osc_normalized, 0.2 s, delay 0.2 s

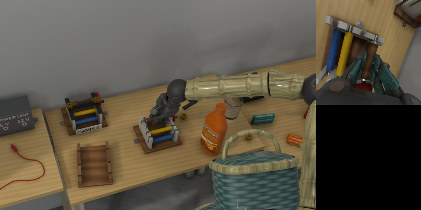R 738 182 77, 23 26 -94, 87 37 32, 20. Camera -385 256 1356, 68 -4 -73, 3 -100 8

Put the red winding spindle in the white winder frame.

[0.000, 0.000, 0.000, 0.000, 0.000, 0.000, 0.37]
